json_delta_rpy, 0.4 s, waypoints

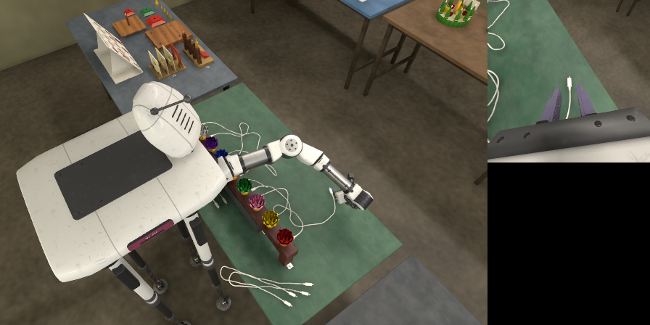R 780 -259 891, 23 61 -76, 95 -29 6, 29. Base. Camera -5 -652 2248, 32 47 -82, 82 -58 -2

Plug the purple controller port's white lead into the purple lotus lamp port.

{"arm": {"position": {"x": 1.9, "y": -9.0, "z": -29.9}, "rotation": {"roll": 4.5, "pitch": 1.8, "yaw": -3.8}}, "base": {"forward": -0.1, "left": 0.0, "turn_left": 0.0}}
